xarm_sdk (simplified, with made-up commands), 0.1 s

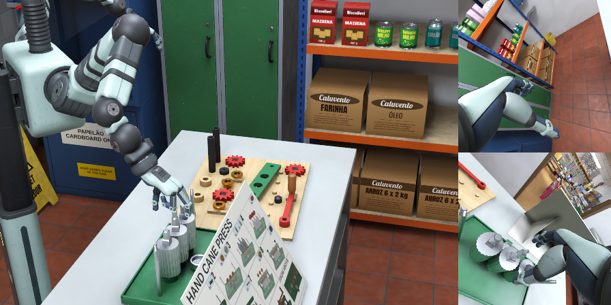R 147 -635 181, 0 1 -100, 58 -81 0, 70, tips 12 -2 105, 20 80 105, 6 80 105, -8 34 55. L 489 276 246, 0 0 -100, -100 0 0, 81, tips 13 10 103, 18 -89 104, 3 -89 105, -11 -90 102. Base. Camera -357 -1832 1013, 43 77 -47, 87 -50 -3
right.set_servo_cartesian([147.5, -635.3, 181.1, -179.9, -0.4, 35.6])
right.set_gripper_position(737)
right.move_thumb(12.2, -2.3, 104.7)
right.move_index(20.0, 80.3, 105.3)
right.move_middle(5.7, 80.1, 105.1)
right.move_ring(-8.3, 33.9, 55.5)
left.set_servo_cartesian([489.1, 276.1, 246.2, 179.9, 0.0, -90.0])
left.set_gripper_position(850)
left.move_thumb(12.6, 10.3, 103.3)
left.move_index(17.7, -89.0, 104.3)
left.move_middle(3.4, -89.5, 105.3)
left.move_ring(-10.6, -90.1, 102.1)
base.move(0.0, 0.0, 0.0)

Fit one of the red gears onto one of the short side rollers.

right.set_servo_cartesian([186.5, -598.1, 171.5, -179.8, -0.4, 47.6])
right.set_gripper_position(739)
right.move_thumb(12.3, -2.4, 104.7)
right.move_index(20.0, 80.5, 105.2)
right.move_middle(5.7, 80.3, 105.1)
right.move_ring(-8.3, 34.0, 55.8)
left.set_servo_cartesian([489.5, 275.3, 246.3, 179.9, 0.1, -90.0])
base.move(0.0, -0.1, 0.0)
